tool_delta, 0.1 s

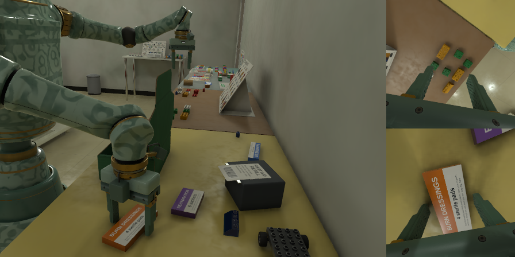R -113 379 459, -1 100 -1, 92 0 -39, 77. L -47 138 1238, 0 100 0, -97 0 -24, 60. Base. Camera 1176, 2 33 94, 100 -5 0

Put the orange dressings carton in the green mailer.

R500500500500500500475 L500500500
